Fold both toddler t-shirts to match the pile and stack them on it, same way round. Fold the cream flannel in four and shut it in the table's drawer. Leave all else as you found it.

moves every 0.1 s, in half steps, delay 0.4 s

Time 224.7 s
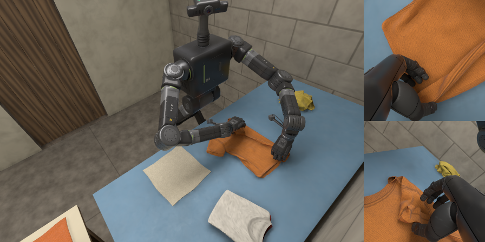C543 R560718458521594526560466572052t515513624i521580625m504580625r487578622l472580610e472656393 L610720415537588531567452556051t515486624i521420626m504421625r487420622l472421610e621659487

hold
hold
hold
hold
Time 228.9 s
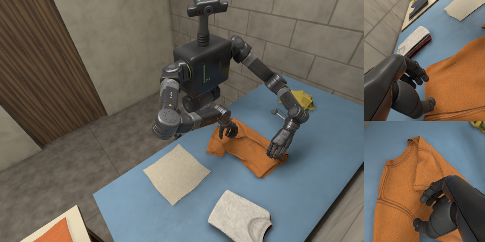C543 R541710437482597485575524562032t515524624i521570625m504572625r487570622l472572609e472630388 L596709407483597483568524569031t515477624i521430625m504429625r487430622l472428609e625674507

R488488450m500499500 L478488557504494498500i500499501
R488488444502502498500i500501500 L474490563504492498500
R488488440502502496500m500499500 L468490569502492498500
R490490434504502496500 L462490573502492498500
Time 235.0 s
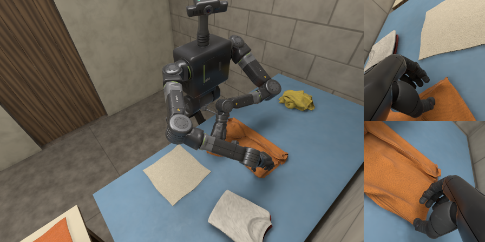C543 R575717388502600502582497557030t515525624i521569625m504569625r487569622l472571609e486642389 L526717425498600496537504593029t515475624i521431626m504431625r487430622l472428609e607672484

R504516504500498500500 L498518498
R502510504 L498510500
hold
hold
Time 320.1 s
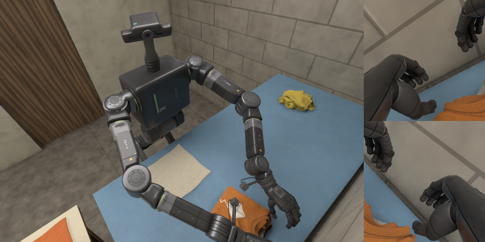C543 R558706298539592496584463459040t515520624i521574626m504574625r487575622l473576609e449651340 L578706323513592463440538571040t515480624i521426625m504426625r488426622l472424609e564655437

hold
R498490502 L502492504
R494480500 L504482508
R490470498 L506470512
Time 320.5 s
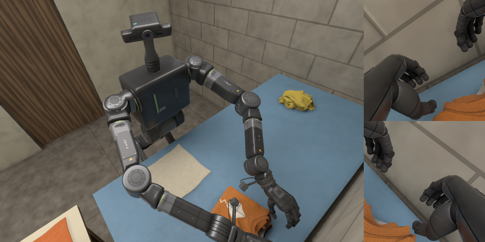C543 R558706298539592497584463459040t515520624i521574626m504574625r487575622l473576609e449651340 L578706323514592463441538571040t515480624i521426625m504426625r488426622l472424609e564655437

R488464496 L506464516500500502500
R486460498e488472486 L503464518500500504500
R484462502502500504500 L495464518504500506500
R478462509502500508500 L483464521506500506500
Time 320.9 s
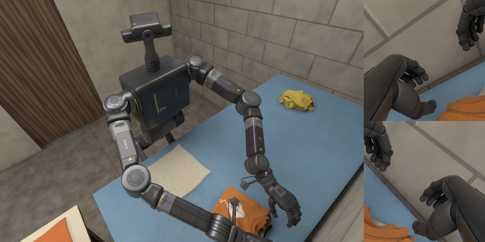C543 R557704297539592496584463459040t515520624i521574626m504574625r487575622l473576609e448650339 L579703324514592463441538571040t515480624i521426625m504426625r488426622l472424609e566653438

R471464521504500510500 L471462523508500508500
R461464531506500510500 L461464529508500508500
R453466541506500512500 L453466535510500508500e514474512
R449470548506500512500 L449470540510500508500e514474512
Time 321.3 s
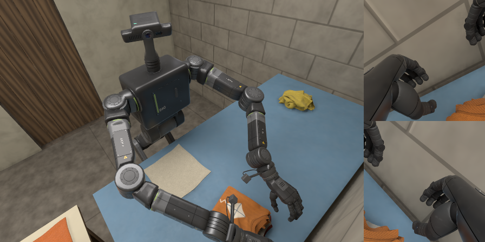C543 R553696297536593497585466459040t515520624i521574626m504574625r487575622l473576609e445643336 L577696328510593465439534572040t515480624i521426625m504426625r488426622l472424609e569649441

R450472550506500512500 L447472542510500510500
R449478548506500512500 L447478540510500510500
R451484542504500512500e464472493 L451482538510500508500
R453488539504498512500 L453486537508500508500
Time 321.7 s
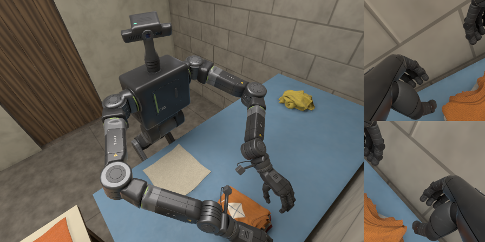C543 R545690304530595501586473458040t515520624i521574626m504574625r487575622l473576609e435635332 L569690334506595470438527573040t515480624i521426625m504426625r488426622l472424609e573645443

R455488537504498510500 L453490537508500508500
R457490537504500508500 L457490535508500506500
R459490535504500508500 L459492533508500506500e502490502
R461492533504500508500 L461492531506500506500
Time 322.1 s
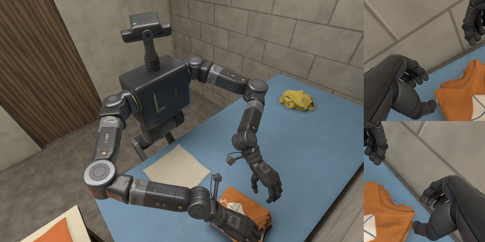C543 R536687312523597504588481457040t515520624i521574626m504574625r487575622l473576609e426630331 L559687342501597476436519575040t515480624i521426625m504426625r488426622l472424609e574643445

R465494529504500508500 L465494529506500504500
R469496527504500506500 L469496525504500504500
R475496523502498506500 L475496521504500504500
R483496519 L481498517
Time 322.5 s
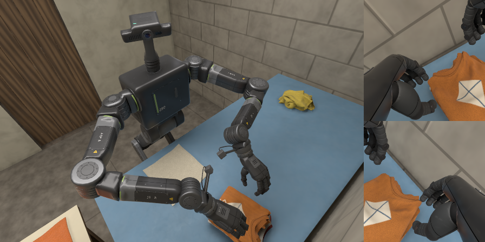C543 R527686319518598506589487456040t515520624i521574626m504574625r487575622l473576609e419627331 L551686348497598481436513576040t515480624i521426625m504426625r488426622l472424609e575642446

R492498510500500502500
R498498504
hold
hold
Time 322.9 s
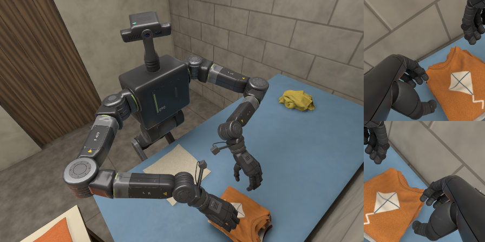C543 R522686323514599508590491457040t515520624i521574626m504574625r487575622l473576609e415627331 L545686353495599484435509576040t515480624i521426625m504426625r488426622l472424609e575642447

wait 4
R496498506500496500500 L504496512500506500500
R492498508498492502500 L511496524502514498500
R486498512498490502500 L519496533502518498500
R484496514496488502500 L521498539502522498500
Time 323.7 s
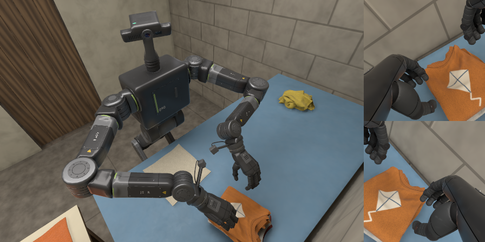C543 R521686323514599508589491456040t515520624i521574626m504574625r487575622l473576609e415627331 L545686353495599484435509576040t515480624i521426625m504426625r488426622l472424609e575642447

R481496517496484502500 L525498543502526498500e526488557
R478496515496482504500 L525498547504528496500e526484561
R477498517496482504500 L530498551504530496500e524482565
R477498517496482504500 L530498555504532496500
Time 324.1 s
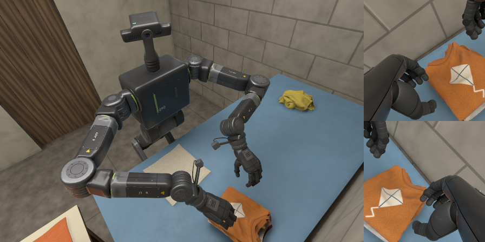C543 R519686325513599508592491462040t515520624i521574626m504574625r487575622l473576609e413627331 L548685358494599486444509583040t515480624i521426625m504426625r488426622l472424609e578641454

R475498517496480504500e482492503 L532498557504534496500
R473498519496480504500 L532496557506536496500
R473498519496480504500 L532498557506536496500
R473498519496480506500 L532500557506534496500
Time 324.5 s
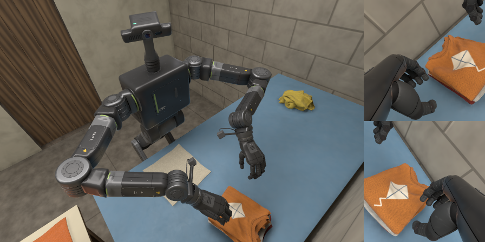C543 R515686328509599506596493474040t515520624i521574626m504574625r487575622l473576609e409626331 L553686368495599490463508592040t515480624i521426625m504426625r488426622l472424609e583638466

R475496517496480504500 L532500557504534496500
R475496519496480504500 L532498555504534496500
R475498517496480504500 L530496553504532496500
R476498515496482504500 L528496549504530496500
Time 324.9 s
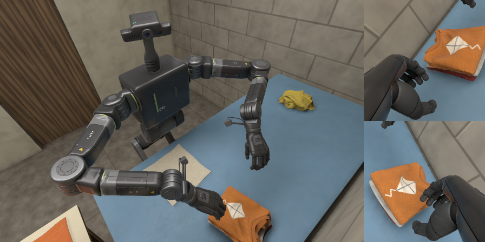C543 R509686331505600505599495488040t515520624i521574626m504574625r487575622l473576609e406625332 L560686379496600494486505599040t515480624i521426625m504426625r488426622l472424609e586635480

R478498513496484504500 L523498545504528496500
R480498513496486504500 L521498539504524498500
R484498510498488502500 L517498533504520498500
R486498510498490502500 L515498528502516498500
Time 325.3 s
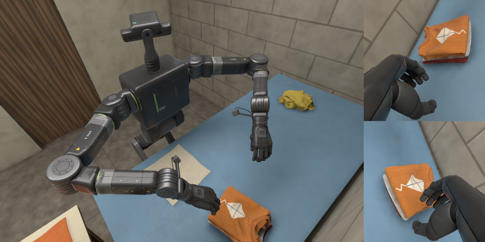C543 R505685334502600502600498501040t515520624i521574626m504574625r487575622l473576609e402625332 L566685389498600497508503600040t515480624i521426625m504426625r488426622l472424609e586633491

L509498518502510498500
hold
L498498502500502500500
hold
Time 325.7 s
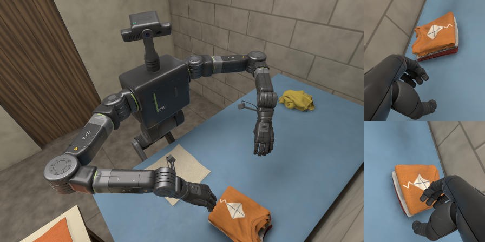C543 R501686336500600500600500510040t515520624i521574626m504574625r487575622l473576609e401626333 L570685396500600500523501597040t515480624i521426625m504426625r488426622l472424609e585633496

hold
hold
hold
hold
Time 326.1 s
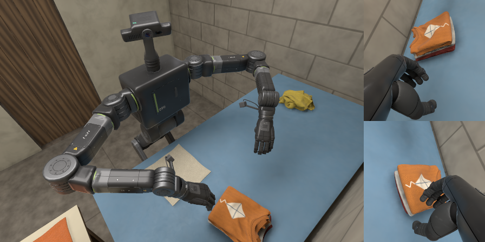C543 R501686336500600500599500510040t515520624i521574626m504574625r487575622l473576609e400625333 L571685397500600500525500597040t515480624i521426625m504426625r488426622l472424609e585633497

R496498500
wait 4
B499504500
B498511500
B497519499
R504496508 B496526499
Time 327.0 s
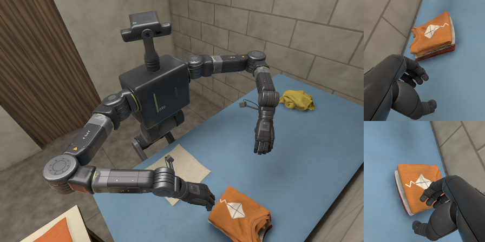C543 R501686336500600500599500510040t515520624i521574626m504574625r487575622l473576609e400625333 L571685397500600500525500597040t515480624i521426625m504426625r488426622l472424609e585633497

B495533499
B494541498
B493547498
B492551498
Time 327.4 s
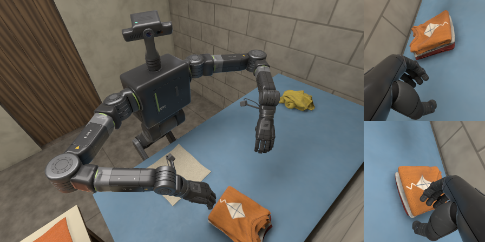C543 R504686340500600500599500510040t515520624i521574626m504574625r487575622l473576609e405625339 L574685400500600500525500597040t515480624i521426625m504426625r488426622l472424609e590633502

B491556498
B490560497
B490563497
B490565497
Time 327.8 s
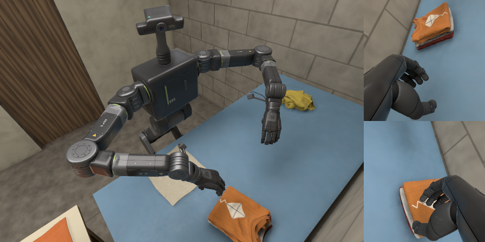C543 R515686354500600500600500510040t515520624i521574626m504574625r487575622l473576609e417625354 L586685414500600500525500597040t515480624i521426625m504426625r488426622l472424609e603633517

B489568497
B489567498
B489567498
B490565497
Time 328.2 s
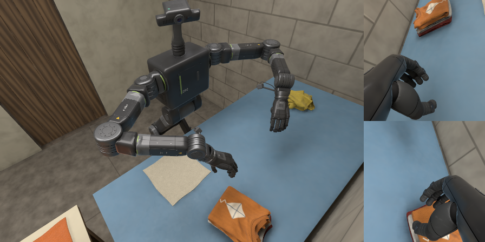C543 R532686374500600500600500509040t515520624i521574626m504574625r487575622l473576609e433626375 L602685433500600500526500597040t515480624i521426625m504426625r488426622l472424609e621633536

B490563497
B491559498
B491556498
B492551498
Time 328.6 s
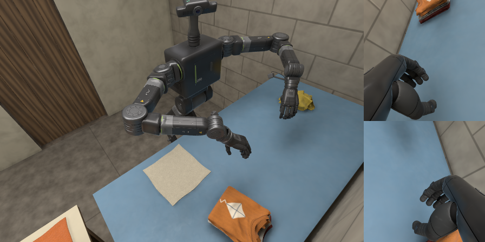C543 R550686396500600500600500508040t515520624i521574626m504574625r487575622l473576609e452626398 L621685455500600500527500596040t515480624i521426625m504426625r488426622l472424609e641633557

B493545498
B494538498
B495532498
B496525499
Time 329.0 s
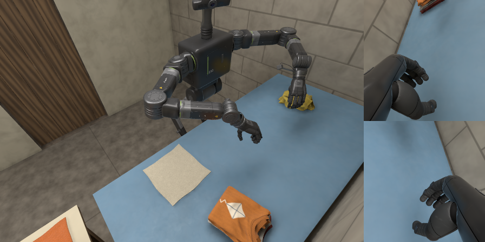C543 R566686415499600500600501508040t515520624i521574626m504574625r487575622l473576609e467626417 L638686473500600500528500596040t515480624i521426625m504426625r488426622l472424609e657633575

B497518500
B499510500
hold
hold
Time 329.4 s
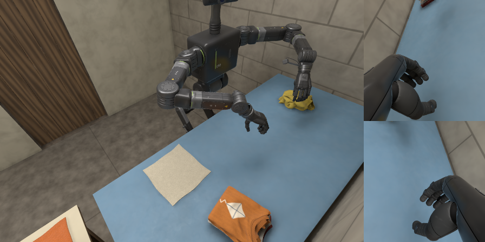C543 R576686426499600500600501507040t515520624i521574626m504574625r487575622l473576609e476626428 L648685485500600500528500596040t515480624i521426625m504426625r488426622l472424609e667633585

B499501500
B499502500
B499504500
B499505500
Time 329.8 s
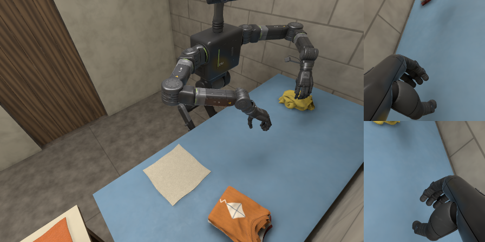C543 R579686429499600500600501507040t515520624i521574626m504574625r487575622l473576609e478626429 L651685487500600500528500596040t515480624i521426625m504426625r488426622l472424609e669633586

B499506500
B499506500
B499506499
B499507499
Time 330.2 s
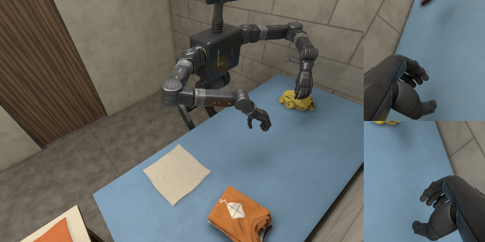C543 R579686430500600500600500507040t515520624i521574626m504574625r487575622l473576609e479625431 L651685488500600500528500596040t515480624i521426625m504426625r488426622l472424609e670633588

B499508500
B499509500
B499510500
B498510499
